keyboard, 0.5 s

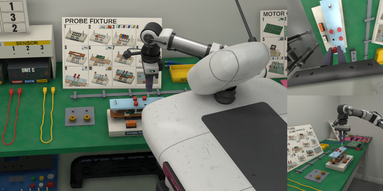R 52 1030 1446, 0 100 0, -12 0 99, 15. Camera 1205, 2 60 80, 100 -3 0

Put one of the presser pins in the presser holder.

> d85 r3 w44 x3
